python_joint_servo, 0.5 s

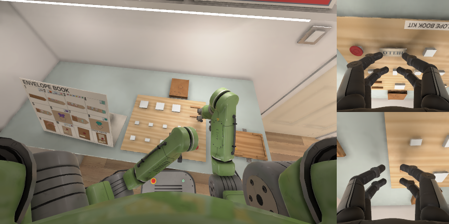R joints -1 -31 54 103 119 146 40, 419 -205 71, 24 -4 -97, 15 99 0, 32, tips 18 -24 147, 18 24 147, -18 24 147, -18 -24 146. L joints -58 -24 40 107 108 145 76, 307 -60 42, 30 -4 -95, 13 99 0, 42, tips 18 27 147, 18 -30 147, -18 -17 144, -18 17 144. Torso joints 685. Base. Head 0 60. Camera 98 -1 695, 50 0 -87, 0 -100 0
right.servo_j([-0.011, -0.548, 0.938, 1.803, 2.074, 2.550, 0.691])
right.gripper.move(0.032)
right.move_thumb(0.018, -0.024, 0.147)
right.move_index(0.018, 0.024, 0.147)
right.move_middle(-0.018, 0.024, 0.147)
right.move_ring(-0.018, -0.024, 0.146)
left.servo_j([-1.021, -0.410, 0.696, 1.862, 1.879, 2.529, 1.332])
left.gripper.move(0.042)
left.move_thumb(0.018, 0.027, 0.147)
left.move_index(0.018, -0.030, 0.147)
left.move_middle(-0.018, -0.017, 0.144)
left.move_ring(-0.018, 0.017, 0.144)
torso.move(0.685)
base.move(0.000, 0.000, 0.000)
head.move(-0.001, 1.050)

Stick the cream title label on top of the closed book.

right.servo_j([-0.010, -0.547, 0.938, 1.802, 2.075, 2.549, 0.691])
right.move_index(0.018, 0.024, 0.146)
right.move_middle(-0.018, 0.024, 0.146)
left.servo_j([-0.871, -0.318, 0.778, 1.738, 1.875, 2.573, 1.153])
left.gripper.move(0.027)
left.move_thumb(0.018, 0.018, 0.144)
left.move_index(0.018, -0.018, 0.144)
left.move_middle(-0.018, -0.016, 0.143)
left.move_ring(-0.018, 0.016, 0.143)
head.move(-0.001, 1.048)
